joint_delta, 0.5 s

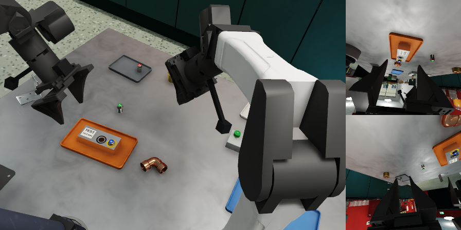R joints 29 3 103 42 73 -28, 381 -89 129, 30 50 -81, -88 47 -4, 30. L joints 23 -20 130 53 57 -61, 249 155 91, 1 -60 -80, 100 3 0, 75. Camera -124 -208 624, 65 19 -73, 38 -92 11

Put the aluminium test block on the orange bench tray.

R500500500500500500499 L493494493517497488500
